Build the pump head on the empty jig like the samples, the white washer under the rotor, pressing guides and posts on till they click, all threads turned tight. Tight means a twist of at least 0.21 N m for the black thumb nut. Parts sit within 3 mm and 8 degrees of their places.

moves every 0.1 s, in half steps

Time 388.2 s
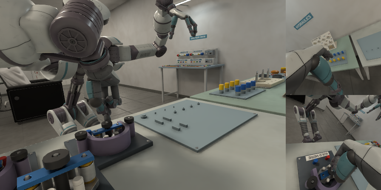C512 R472537367501600501520499598000t530554600i526560654m509554593e362475351 L563470529499600501417499555119t522514652i530370654m506370654e535483635

R491476498499446502500e548472494
R491490495499430502500
R491496492499426502500
R490494494499424502500
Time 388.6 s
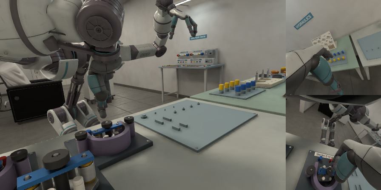C512 R470533366501600500467500595000t530555600i526560654m509554593e372471350 L563470529499600500416499555119t522514652i530370654m506370654e535483636

R487496494499424502500e554486496
R488498495499426502500e547484498
R491502498497430503500e543484500
R491508498497442503500
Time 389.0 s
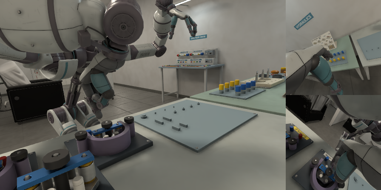C512 R468533365501600501424500565000t530555600i526560654m509554593e382468350 L563470529499600500416499555119t522514652i530370654m506370654e535483636

R491514495499460502500
R493522496499480502500
R497528497
R500522500499498502500
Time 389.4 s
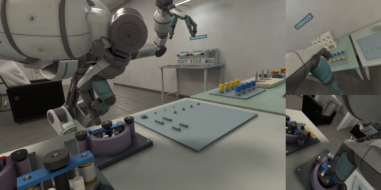C512 R466538364500600500416500554000t530555600i526560654m509554593e384469349 L563470529499600500416499555119t522514652i530370654m506370654e535483636

R502512501
hold
R500502500
hold
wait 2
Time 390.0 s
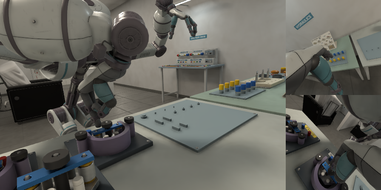C512 R466539364500600500416500554000t530555600i526560654m509554593e384470349 L563470529499600500416499555119t522514652i530370654m506370654e535483636

R500506500
R500512497
R500520497
R500524500
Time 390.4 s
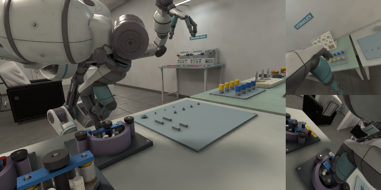C512 R466540364500600500416500554000t530555600i526560654m509554593e384471349 L563470529499600500416499555119t522514652i530370654m506370654e535483636

R500524500
R501528498i500499500
R503528497
R504526495i500502501
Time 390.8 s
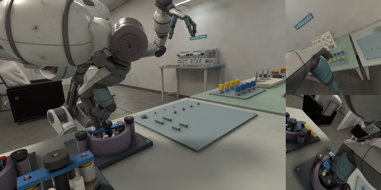C512 R466542365500600499416500554000t530554600i526557653m509554593e384472349 L562469530500600500417500555119t522514652i530370654m506370654e535483636

R504514495
R502498494e499490502
R504474493i499502501
R504452493501496498500
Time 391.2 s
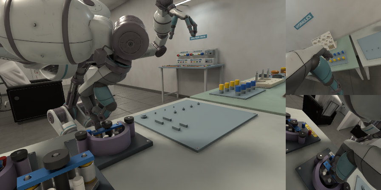C512 R467540364500600500416500554000t530555600i526561654m509554593e384470349 L563470529499600500416499555119t522514652i530370654m506370654e535483636

R504456493500472500500i500499500
R505474491500446500500e526462507
R511490488499430502500e528442511
R512492484497426500500e524444513
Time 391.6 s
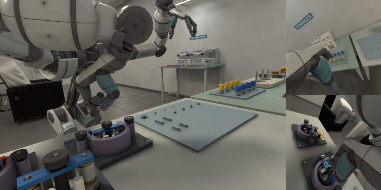C512 R468533362501600501402500522000t530555600i526560654m509554593e388462351 L563470529499600500416499555119t522514652i530370654m506370654e535483636

R510494482499424502500i500499500e512456511
R509496481499424502500e502472507
R509498484497426500500i500499500e492486503
R509502487498430499500e483498501
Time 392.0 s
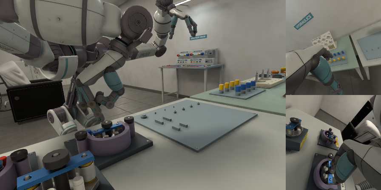C512 R470532358500600501406500467000t530554600i526560654m509554593e389456352 L563470529499600500417499555119t522514652i530370654m506370654e535482636

R508508488498444499500e482502500
R505516488498460499500
R504524493498480499500
R503528497
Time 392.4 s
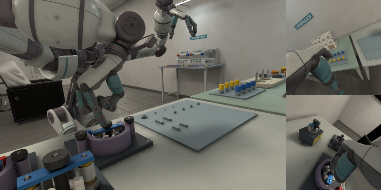C512 R471535355500600501420500440000t530555600i526559653m509554593e386457352 L563470529499600500417499555119t522514652i530370654m506370654e535482636

R501522498
R500512500
R499504502500498500500
hold
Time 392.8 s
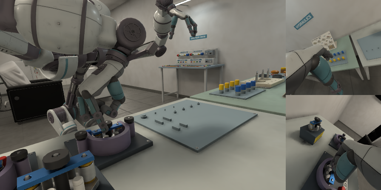C512 R472539355500600500421500439000t530555600i526559653m509554593e387458351 L563470529499600500416499555119t522514652i530370654m506370654e535482636

R500500500500500500500
hold
R500502500
hold
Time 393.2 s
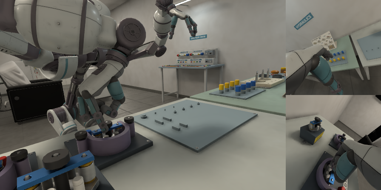C512 R472539355500600500421500439000t530555600i526559653m509554593e387458351 L563470529499600500416499555119t522514652i530370654m506370654e535482636

hold
hold
R501506498
R503512500
R503520500
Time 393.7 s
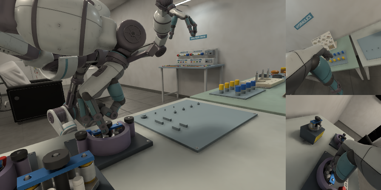C512 R472540355500600500421500439000t530555600i526559653m509554593e387459351 L563470529499600500416499555119t522514652i530370654m506370654e535482636

R500522500
R500526500
R500532500
R502534501
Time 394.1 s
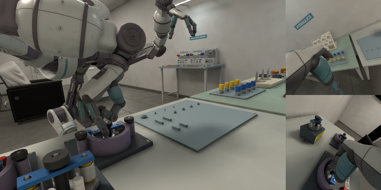C512 R472541355501600499420500439000t530555600i526558653m509554593e387460351 L562469530500600500417499555119t522514652i530370654m506370654e535482636

R502530501e506504500
R502518501e504498501
R504504501
R506478502i500502501
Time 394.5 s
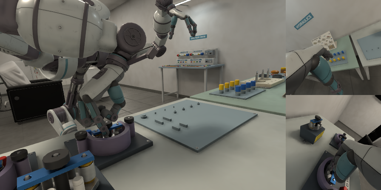C512 R472541355500600500421500439000t530555600i526559653m509554593e387459351 L563470529499600500416499555119t522514652i530370654m506370654e535483636

R505452504502496501500i500502501
R509452508500470500500i500501500
R512474511500442500500i500499500e472486505
R516488512500430500500
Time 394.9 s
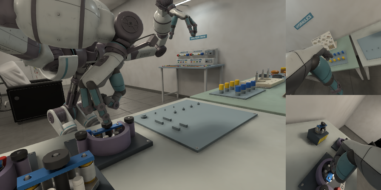C512 R474533357500600500436500423000t530555600i526560654m509554593e384456352 L563470529499600500416499555119t522514652i530370654m506370654e535483636

R516496512500428500500e456526496
R515504510498440499500e458538493
R512514508500456497500e469526496
R509524505501476498500
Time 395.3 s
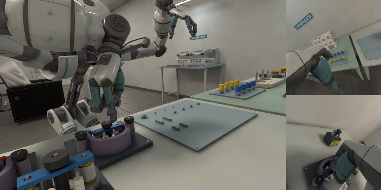C512 R477534359500600500475500403000t530555600i526560654m509554593e377461351 L563470529499600500417499555119t522514652i530370654m506370654e535482636

R503528503
R502522501
R500512500
R500506500
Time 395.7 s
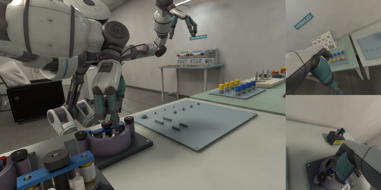C512 R478538359500600500478500402000t530555600i526560654m509554593e377463351 L563470529499600500416499555119t522514652i530370654m506370654e535482636

hold
R500502500
hold
hold
hold
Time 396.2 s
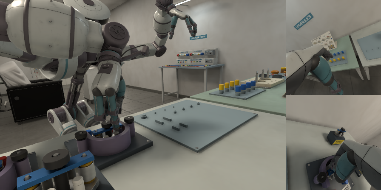C512 R478539359500600500478500402000t530555600i526560654m509554593e377463351 L563470529499600500416499555119t522514652i530370654m506370654e535482636

R500506500
R501512498
R501520498
R500524500
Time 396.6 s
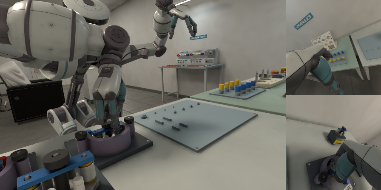C512 R478541359500600500478500402000t530555600i526560654m509554593e377464351 L563470529499600500416499555119t522514652i530370654m506370654e535482636

R500524500i500499500
R500528503i500499500
R500530503
R499526502
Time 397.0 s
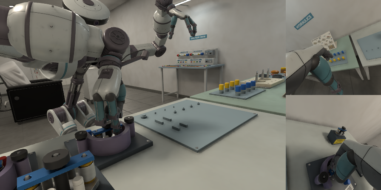C512 R478542359501600499478499403000t530554600i526559653m509554593e378465350 L562469530499600500417499555119t522514652i530370654m506370654e535482636

R499514502
R500500503i500501500e499490502
R500480503
R500460503i500499500
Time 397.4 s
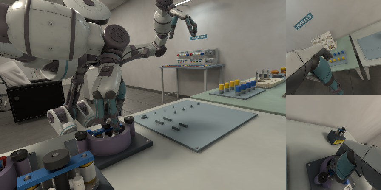C512 R478539359500600500478500402000t530555600i526560653m509554593e377463351 L563470529499600500416499555119t522514652i530370654m506370654e535483636

R499446502i500499500
R499448502
R500462500
R501478498i500499500
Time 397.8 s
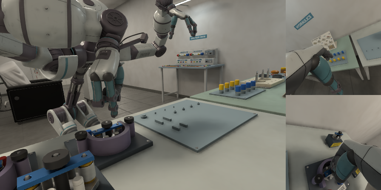C512 R478529359500600500478500402000t530555600i526560654m509554593e376460352 L563470529499600500416499555119t522514652i530370654m506370654e535483636

R501490498
R500494500
R500496500
hold
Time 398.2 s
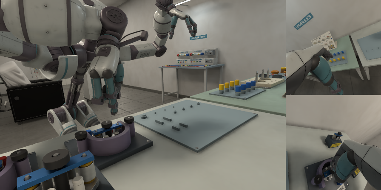C512 R478528359500600500478500402000t530554600i526560654m509554593e375460352 L563470529499600500416499555119t522514652i530370654m506370654e535483636

R500498500
hold
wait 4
R500502500
hold
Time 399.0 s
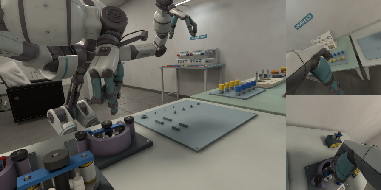C512 R478528359500600500478500402000t530554600i526560654m509554593e375460352 L563470529499600500416499555119t522514652i530370654m506370654e535483636

hold
hold
R494502500500512500500
R489504504500528500500e518490500
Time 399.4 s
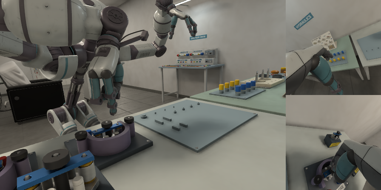C512 R477528359500600501472501404000t530554600i526560654m509554593e376460352 L563470529499600500416499555119t522514652i530370654m506370654e535483636

R482506508500548500500e531486501
R477508511500562500500e540490500
R473510513500570500500e538498499
R471510512502574501500e534494501
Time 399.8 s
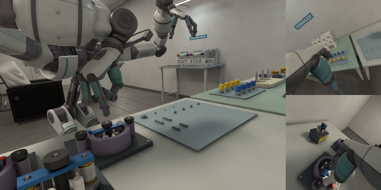C512 R472530362501600500431501427000t530554600i526560654m509554593e382458352 L563470529499600500416499555119t522514652i530370654m506370654e535482636

R472512510500574503500e527484502
R478512510500568503500e526484504
R482516508502554501500e513498501
R485522505502538501500e504506498
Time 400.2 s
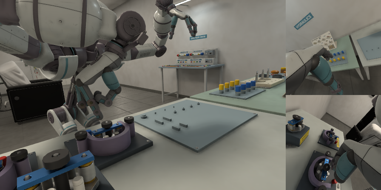C512 R467534364501600500406501465000t530554600i526560654m509554593e387456352 L563470529499600500416499555119t522514652i530370654m506370654e535482636

R489528504502520501500
R493528502
R496520502
R499510502
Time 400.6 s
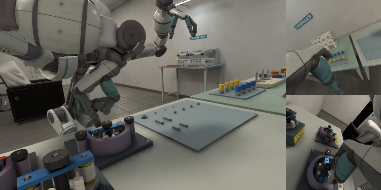C512 R466538364500600500405500470000t530554600i526560654m509554593e387459351 L563470529499600500416499555119t522514652i530370654m506370654e535483636

R500504500
R500502500
hold
hold
R502506501
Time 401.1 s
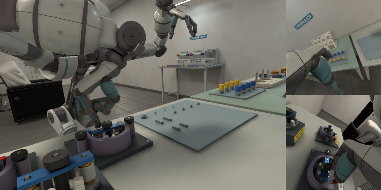C512 R466539364500600500405500470000t530554600i526560654m509554593e387459351 L563470529499600500416499555119t522514652i530370654m506370654e535483636

R503514500
R501522498
R500528500
R502532501
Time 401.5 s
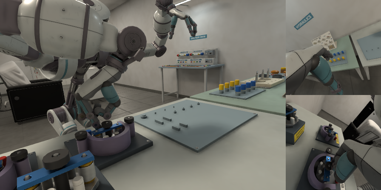C512 R465542364500600499405500470000t530554600i526559653m509554593e388460351 L563469529499600500417499555119t522514652i530370654m506370654e535483636

R503536500
R503538500i500501500
R506536500
R506520500e503500500
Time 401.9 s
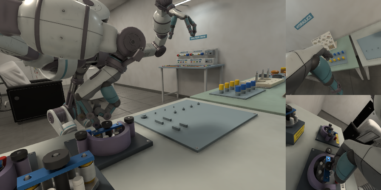C512 R465542364501600498405500470000t529553600i526558653m509554593e388461351 L562469530500600500417500555119t522514652i530370654m506370654e535483636

R504502498i499503501e503492503
R503482500i499503501
R502460501
R500446503i500501500
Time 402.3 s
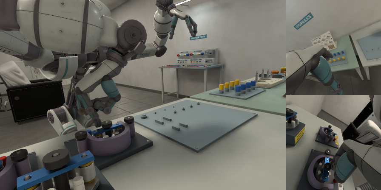C512 R466536364500600500405500470000t530554600i526561654m509554593e387459351 L563470529499600500416499555119t522514652i530370654m506370654e535483636

R499446502i500499500e495470509
R498460499e499468510
R501476498e499476507
R501490498
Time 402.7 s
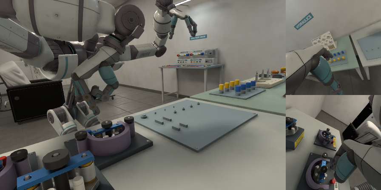C512 R466529364501600500405501470000t530555600i526560654m509554593e386453353 L563470529499600500416499555119t522514652i530370654m506370654e535483636

R500494500
Ri500499500
R500498500
Ri500499500
hold
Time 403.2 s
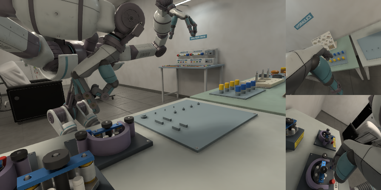C512 R466528364500600500405500470000t530554600i526560654m509554593e386452353 L563470529499600500416499555119t522514652i530370654m506370654e535483636

hold
R500480500e499478507
R499458502e498460514
R499444502e496446520
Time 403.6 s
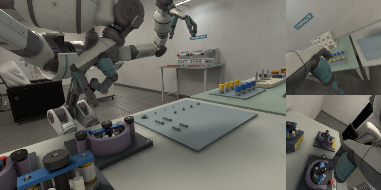C512 R466522364501600500405501470000t530555600i526559653m509554593e385448355 L563470529499600500416499555119t522514652i530370654m506370654e535483636

R499442502e494446522
R500452500e497456519
R498470499e499472513
R500484497e501482508
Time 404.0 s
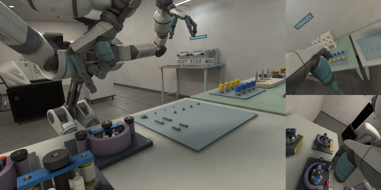C512 R466513364501600500405501470000t530555600i526559653m509554593e384439359 L563470529499600500416499555119t522514652i530370654m506370654e535483636

R501490498
hold
hold
R500500500
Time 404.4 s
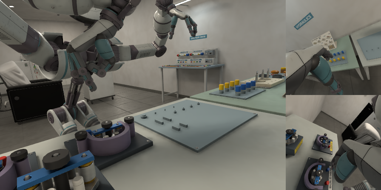C512 R466512364501600500405501470000t530555600i526559653m509554593e384438359 L563470529499600500416499555119t522514652i530370654m506370654e535483636

hold
hold
hold
hold
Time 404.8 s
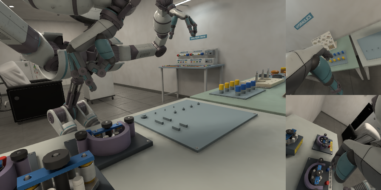C512 R466512364501600500405501470000t530555600i526559653m509554593e384438359 L563470529499600500416499555119t522514652i530370654m506370654e535483636

hold
hold
hold
hold
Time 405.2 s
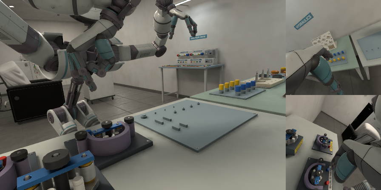C512 R466512364501600500405501470000t530555600i526559653m509554593e384438359 L563470529499600500416499555119t522514652i530370654m506370654e535483636

done
